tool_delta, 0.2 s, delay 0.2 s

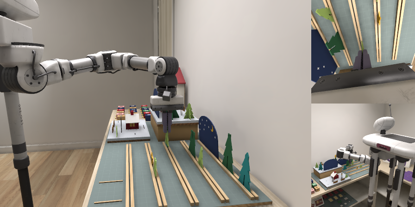R 38 227 747, 0 100 0, -98 0 -18, 3. Base. Camera 334, 0 17 98, 100 1 0

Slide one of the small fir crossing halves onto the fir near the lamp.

R456539469499500466497 B500500500
